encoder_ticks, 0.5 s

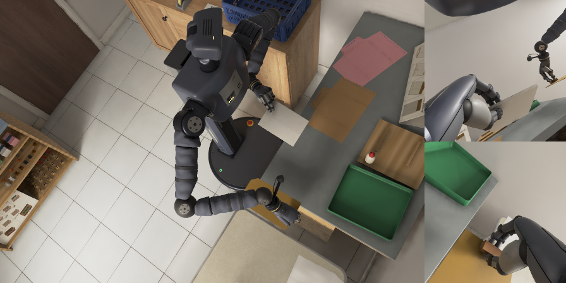R joints 39 60 -59 108 34 -57 54, 534 -294 893, 0 0 -100, 100 -1 0, 15, tips 15 30 124, 24 60 125, 6 60 125, -10 43 56, -22 42 50. L joints -16 53 -81 116 -124 -73 125, 209 102 916, 82 -40 -41, -37 17 -91, 1, tips 15 -39 123, 23 -56 124, 6 -55 125, -10 -43 56, -22 -41 51. Torso joints 770. Base. Camera 717 -478 2454, -40 18 -90, 81 53 -25
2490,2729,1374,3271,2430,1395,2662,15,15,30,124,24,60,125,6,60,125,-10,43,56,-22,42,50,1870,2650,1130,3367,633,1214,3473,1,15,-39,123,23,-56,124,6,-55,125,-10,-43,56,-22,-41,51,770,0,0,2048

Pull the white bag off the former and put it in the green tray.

2491,2729,1374,3272,2431,1394,2661,0,17,48,118,23,51,122,5,52,122,-10,43,56,-21,41,51,1932,2567,1184,3381,731,1314,3410,0,16,-50,119,22,-49,122,6,-47,120,-10,-43,56,-21,-41,51,770,0,0,2048
